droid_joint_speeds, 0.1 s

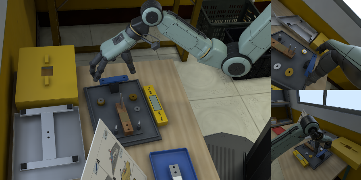R joints -3 13 107 15 -86 -22, 624 95 103, 0 0 -100, 88 47 0, 115, tips 20 -13 147, 31 126 149, 8 126 150, -13 48 80. Torso joints 668. Base. Camera 444 925 951, 8 -67 -74, -98 -20 8

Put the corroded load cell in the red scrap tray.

[-0.12, 0.03, 0.17, -0.07, -0.17, 0.15, 0.06, 0.000, 0.040, 0.000, 0.000, -0.030, 0.000, 0.000, -0.030, 0.000, 0.000, 0.000, 0.000, 0.000, 0.000, 0.000, 0.00]
